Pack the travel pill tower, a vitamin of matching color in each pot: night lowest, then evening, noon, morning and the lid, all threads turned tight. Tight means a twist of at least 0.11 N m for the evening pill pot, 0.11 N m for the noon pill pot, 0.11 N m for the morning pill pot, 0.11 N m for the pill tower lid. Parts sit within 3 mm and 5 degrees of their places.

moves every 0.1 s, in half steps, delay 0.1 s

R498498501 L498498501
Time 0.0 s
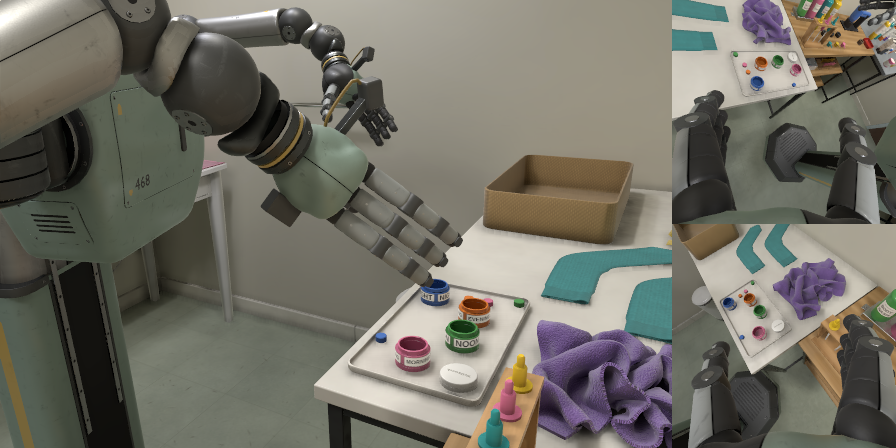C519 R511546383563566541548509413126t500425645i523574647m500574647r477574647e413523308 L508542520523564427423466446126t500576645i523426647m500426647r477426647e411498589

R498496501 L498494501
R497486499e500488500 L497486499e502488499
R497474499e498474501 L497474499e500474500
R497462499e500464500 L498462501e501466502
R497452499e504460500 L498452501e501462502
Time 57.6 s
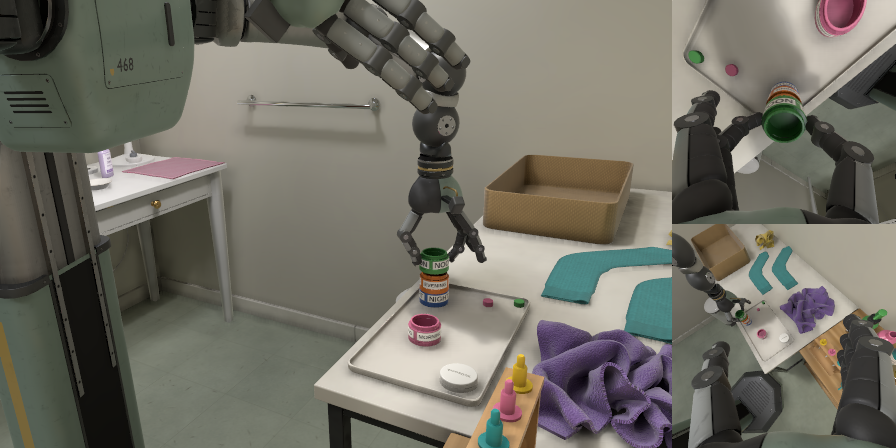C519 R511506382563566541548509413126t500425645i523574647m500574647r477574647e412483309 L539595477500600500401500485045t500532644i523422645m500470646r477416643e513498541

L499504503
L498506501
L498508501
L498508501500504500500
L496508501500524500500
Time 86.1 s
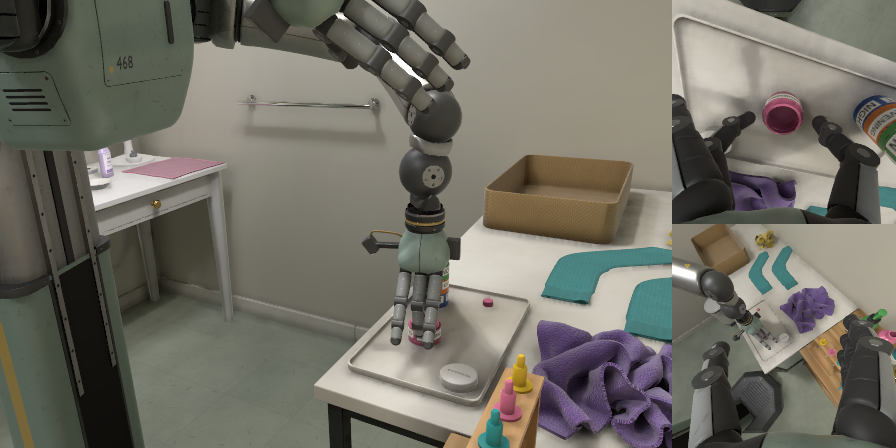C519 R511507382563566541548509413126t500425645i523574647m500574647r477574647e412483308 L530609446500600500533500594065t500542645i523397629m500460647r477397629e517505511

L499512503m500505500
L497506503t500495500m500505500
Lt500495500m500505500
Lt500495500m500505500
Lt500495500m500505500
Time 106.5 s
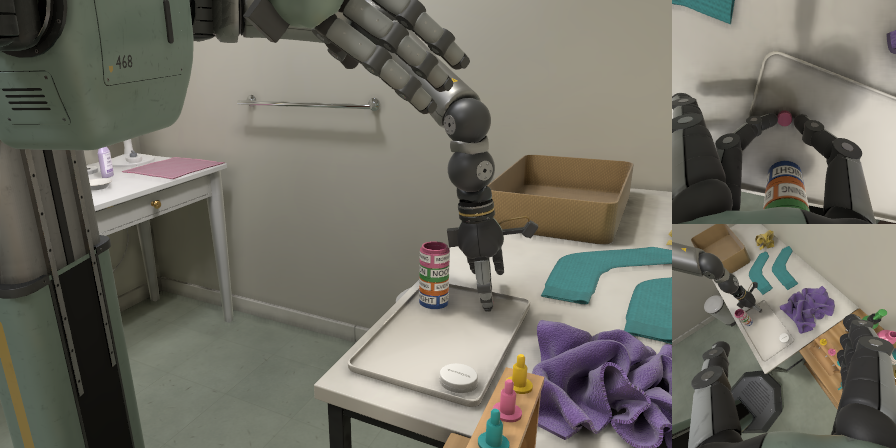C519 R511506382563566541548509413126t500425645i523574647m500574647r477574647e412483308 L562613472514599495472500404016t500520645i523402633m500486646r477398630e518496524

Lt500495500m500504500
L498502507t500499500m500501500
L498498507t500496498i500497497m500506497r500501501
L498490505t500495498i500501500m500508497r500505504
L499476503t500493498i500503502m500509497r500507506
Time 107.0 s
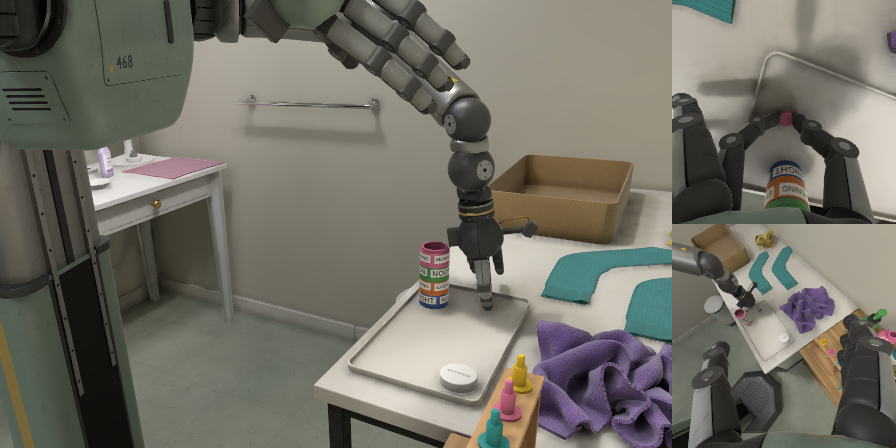C519 R511507382562566541548509413126t500425645i523574647m500574647r477574647e412483308 L562612472514599496472500404012t500518645i523403634m500488646r477399631e518495525

L498460501t500496499i500502502m500505499r500507505
L494436502r500505504
L488414502i500497498m500505498r500502502
L472406506r500503502
L452408509r500501500
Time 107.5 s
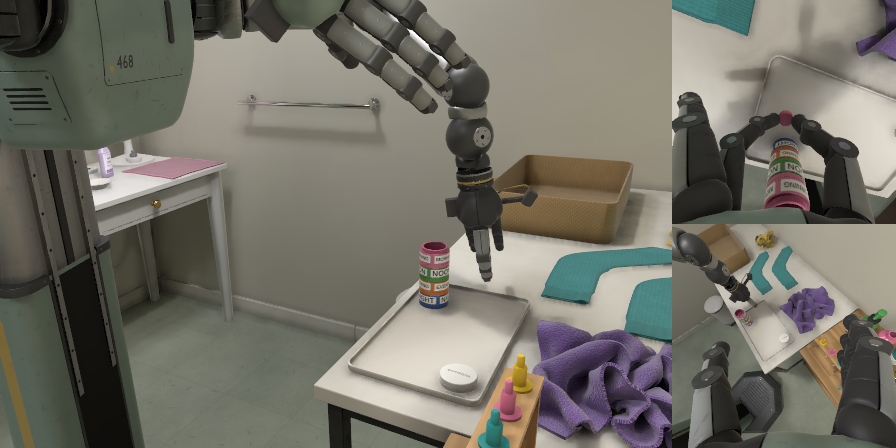C519 R511506382563566541548509413126t500425645i523574647m500574647r477574647e412483308 L559594473515599496472500404012t500518645i523406636m500488647r477405636e517484531

L428422514m500506498r500499499
L415448517t500496498m500507497r500496497
L423474516t500495499i500501501m500508497r500496497
L442496511t500494498i500502501m500509496r500498498
L463508505t500495498i500502502m500508497r500499499
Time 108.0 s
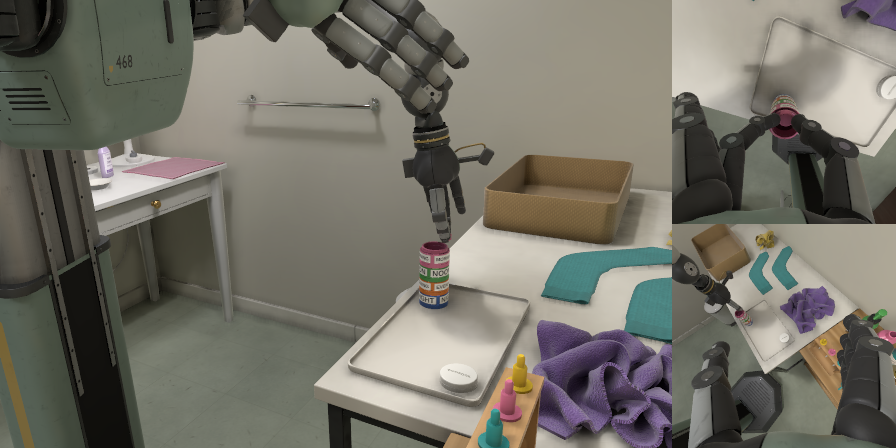C519 R511506383563566541548509413126t500425645i523574647m500574647r477574647e412483308 L540582476515599496472500404012t500518645i523406637m500488647r477409639e512478543

L484512502t500497499i500501500m500505498r500497498e501500497
Li500501501r500495496
Lr500494496
Li500502501
Li500498498r500496497
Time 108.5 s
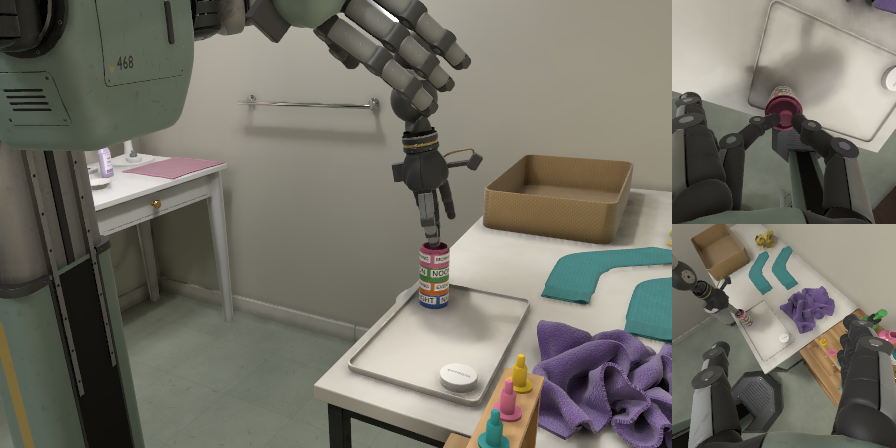C519 R511506382562566541548509413126t500425645i523574647m500574647r477574647e412483308 L538584476514599496472500404012t500518645i523408638m500488646r477408638e512477543

L499500503
L499500503i500500499r500497498
hold
hold
hold
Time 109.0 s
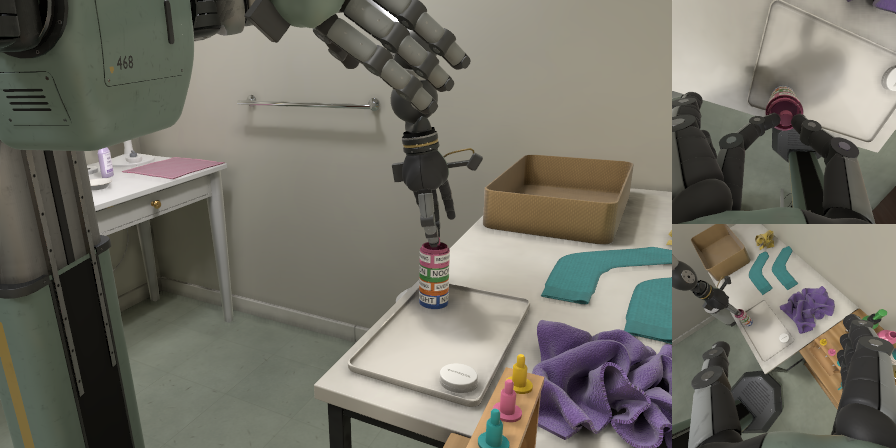C519 R511506382563566541548509413126t500425645i523574647m500574647r477574647e412483308 L538584476514599496472500404012t500518645i523409637m500488646r477404635e512478543

L498502501
L498504501
L496508501
L496508501
hold
L498504501
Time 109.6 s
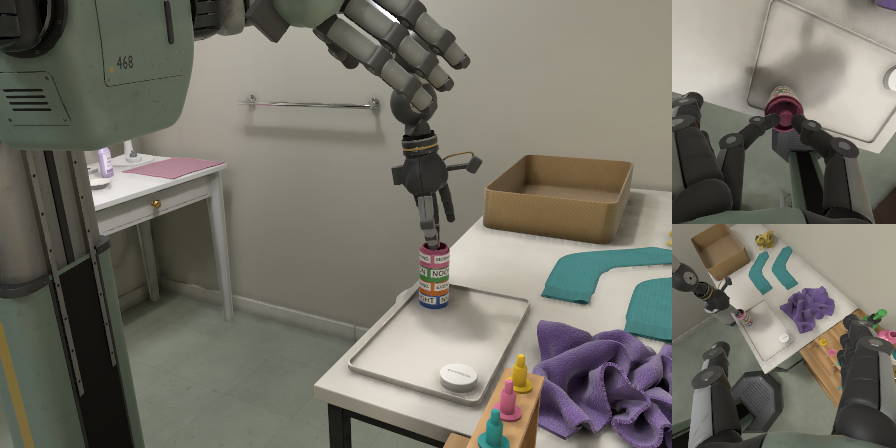C519 R511506382563566541548509413126t500425645i523574647m500574647r477574647e412483308 L538585476514599496472500404012t500518645i523409637m500488647r477404635e513478542

hold
Lt500496499i500501501m500507497r500501500
Lt500501500i500501500m500498500r500501500
Lt500501500i500500499r500499500
Lt500501500i500499500
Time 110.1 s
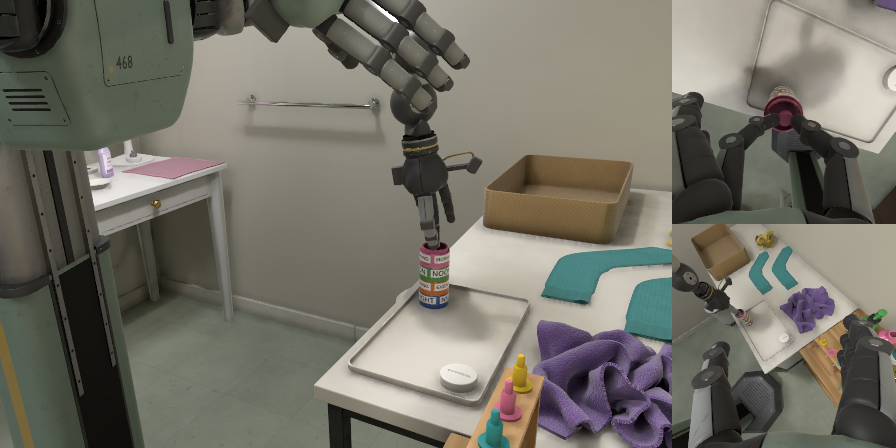C519 R511506382563566541548509413126t500425645i523574647m500574647r477574647e412483308 L538585476514599496472500404014t500517644i523410638m500486647r477406636e513478542

Lt500500501m500498499
Lm500498500
Li500501500m500498500
Li500501500
Lt500501500m500498500
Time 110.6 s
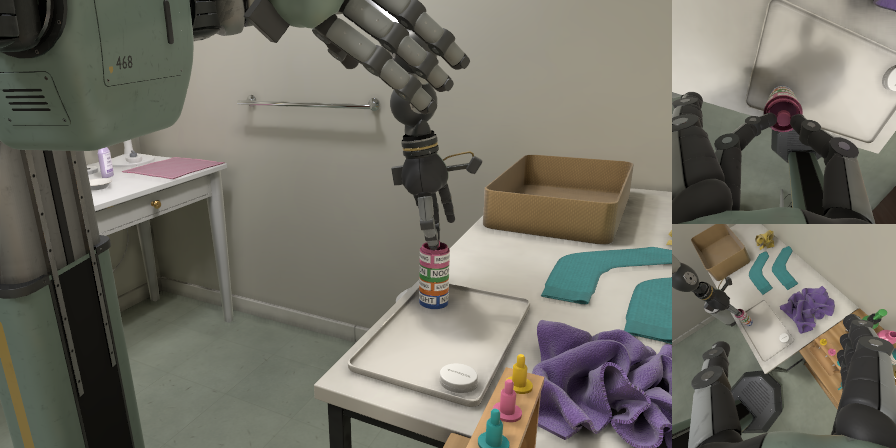C519 R511506382563566541548509413126t500425645i523574647m500574647r477574647e412483308 L538585476514599496472500404016t500517645i523409638m500483647r477404635e513478542

hold
Lt500501500
Lm500498499
hold
Lm500498500
Lt500505501i500488492r500493494
L497498503t500510501m500496501
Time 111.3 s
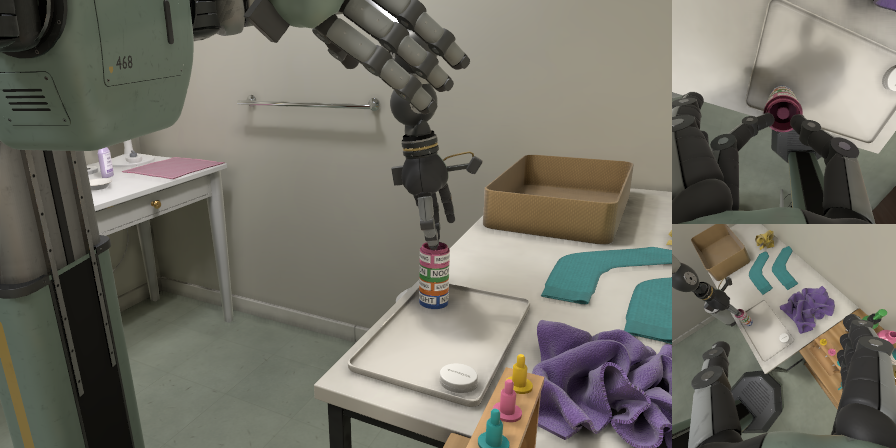C519 R511506382563566541548509413126t500425645i523574647m500574647r477574647e412483308 L538586476514599496472500404019t500517644i523409637m500480646r477404635e513478542

L497494503t500515501m500493501r500494495
L499492503t500514500
L498490501t500506500m500496500
Lt500501500i500498498
Lt500498500
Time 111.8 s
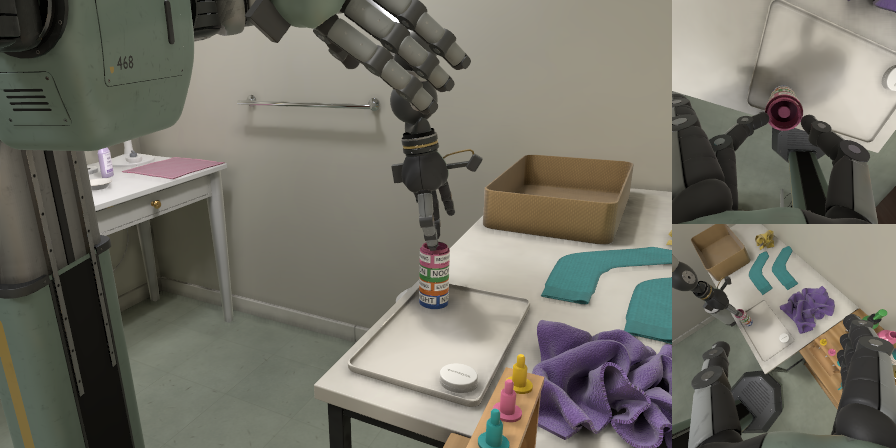C519 R511506382562566541548509413126t500425645i523574647m500574647r477574647e412483308 L538584476514599496472500404039t500530645i523399631m500474647r477397629e512478543

Lt500498500
hold
Lt500499500
hold
L498498501500496500500t500501500m500498500
L498492490496478501500t500505500m500494500
L497488475493454505500t500508500m500491500
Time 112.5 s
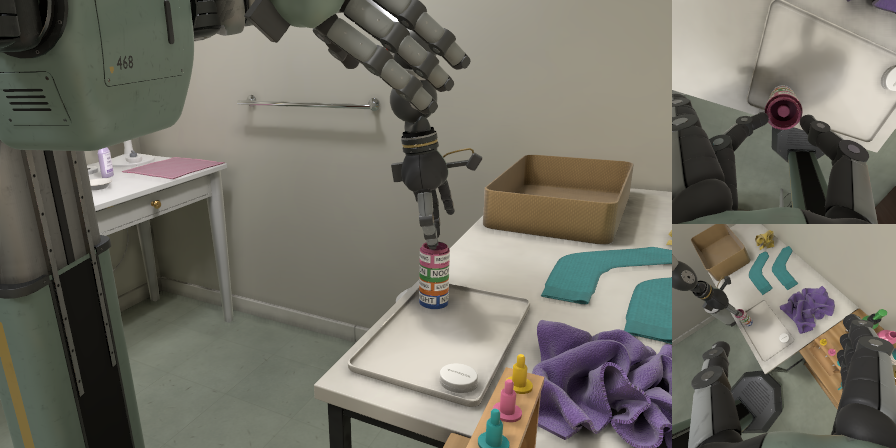C519 R511506382563566541548509413126t500425645i523574647m500574647r477574647e412483308 L538584476514599496476500403038t500528645i523399631m500473647r477397629e513478542

L496490450490426508500t500511500m500489500
L497494424489404511500t500512500m500488500
L496496399489396511500t500513500m500488500
L494500381492392512500m500492500e525524386
L493514374492390512500t500506500e520534371
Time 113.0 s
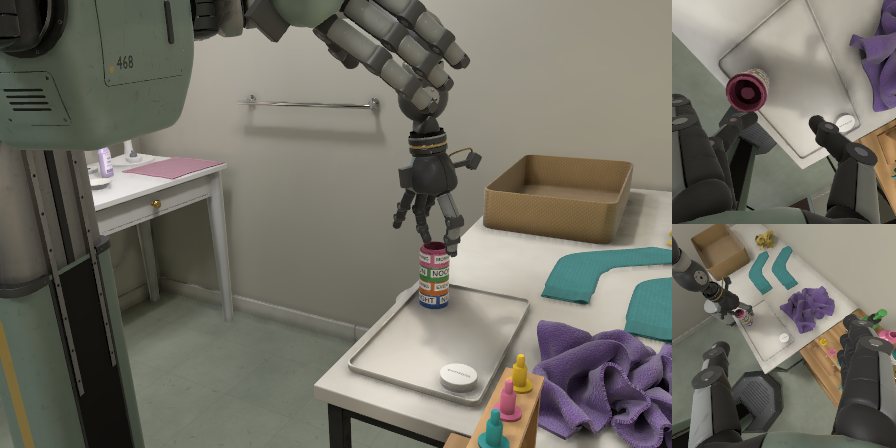C519 R511507383563566541548509413126t500425645i523574647m500574647r477574647e412483308 L538582456509600497553493415067t500542645i523399631m500458647r477397629e519483521

L494532376493392511500
L494556382495392510500
L494576393497392510500
L496582416498396507500
L499578441498406505500
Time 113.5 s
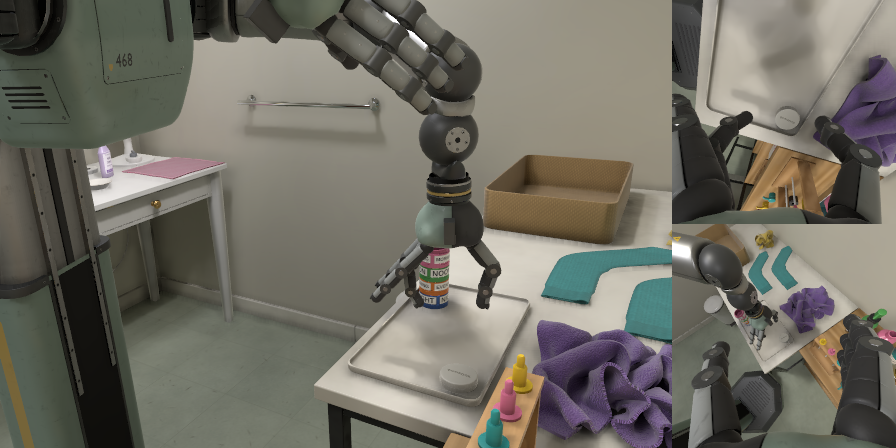C519 R511507382563566541548509413126t500425645i523574647m500574647r477574647e412483308 L536596424501600500600499501073t500546645i523399631m500455647r477397629e515501487

L500556472498440501500
L501534491499472498500
L500514500499490498500
hold
hold
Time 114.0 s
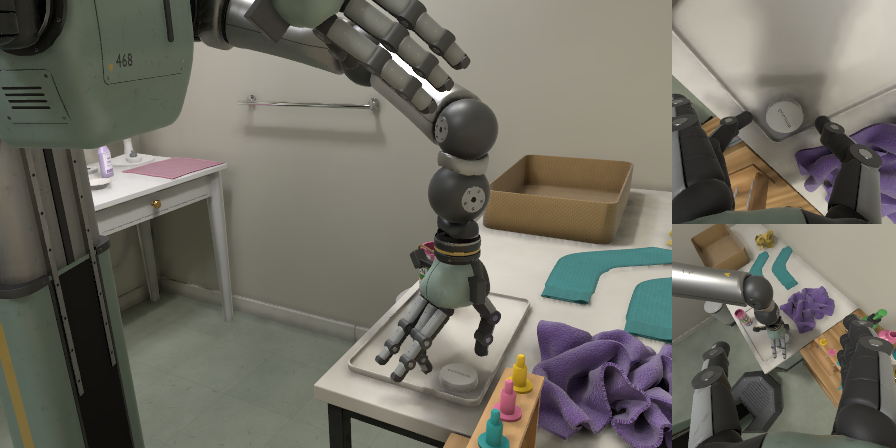C519 R511506382563566541548509413126t500425645i523574647m500574647r477574647e412483308 L536607417500600500592500539073t500546645i523399631m500455647r477397629e511508481

hold
hold
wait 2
L503508497t500497500i500499499m500503500
L505516492t500495500m500505500
L503520490
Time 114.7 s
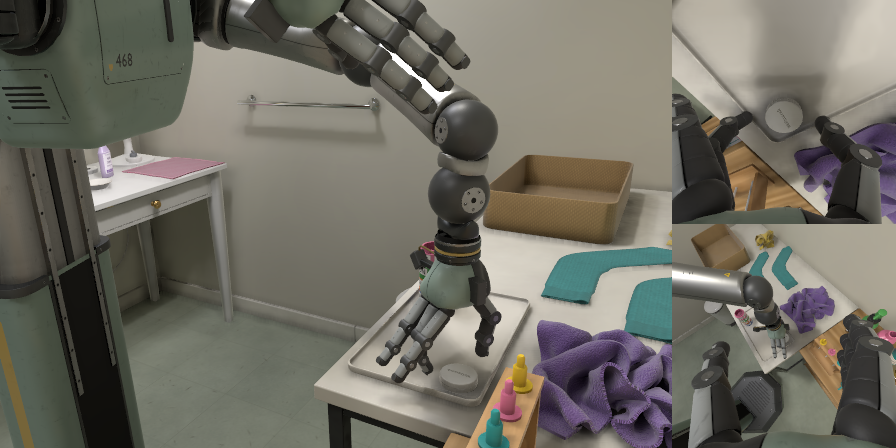C519 R511506382563566541548509413126t500425645i523574647m500574647r477574647e412483308 L537609417500600500592500539072t500546645i523399631m500456647r477397629e510509478

L500518496t500495500i500498498m500505500
L500514500t500495500m500505500
L499510503m500505500
Lt500495500m500505500
Lt500495500m500505500
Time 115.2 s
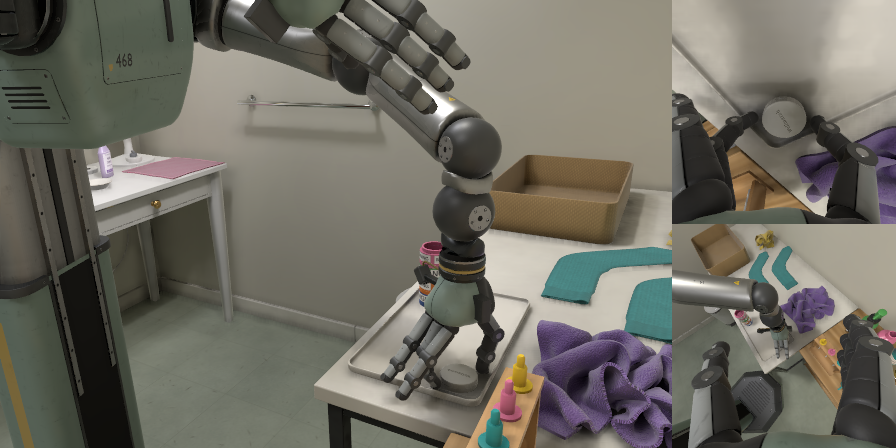C519 R511506382563566541548509413126t500425645i523574647m500574647r477574647e412483308 L537613415500600500592500539059t500539645i523400631m500463647r477397629e509510476

L499500503500500500500t500495500m500505500
Lt500495500m500505500
Lt500495500m500505500
Lt500495500m500505500
Lt500496499m500507499
